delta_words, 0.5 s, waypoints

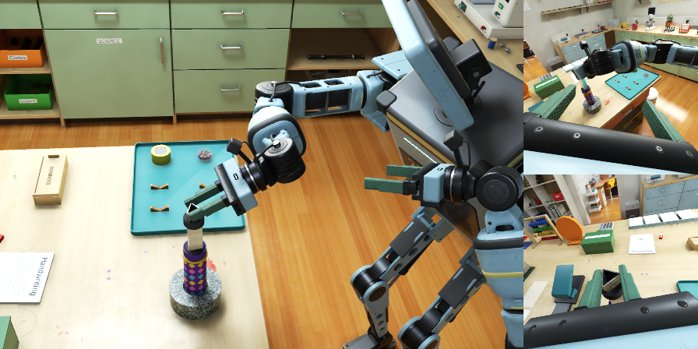R -87 799 823, -86 41 -31, -34 -1 94, 27. L 274 682 813, -83 32 45, 55 35 76, 110. Camera 1091, 4 65 76, 100 -6 0

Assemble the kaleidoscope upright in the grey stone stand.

R down 64 away 1 tipaway 0 close 6 L right 0 cw 1
